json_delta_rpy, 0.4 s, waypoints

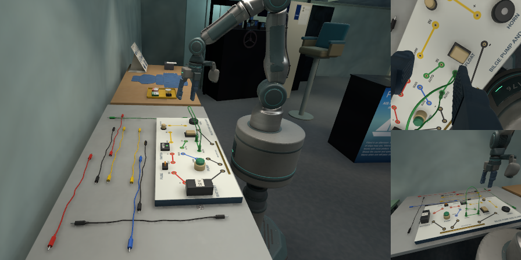R 413 53 238, 5 3 -100, -82 -57 -6, 55. Base. Camera 164 1193 629, 17 -88 -44, -97 -22 7

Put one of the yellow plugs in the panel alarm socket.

{"arm": {"position": {"x": 44.8, "y": 61.3, "z": 10.1}, "rotation": {"roll": 5.7, "pitch": 4.4, "yaw": -21.9}, "grip": 0.38}}
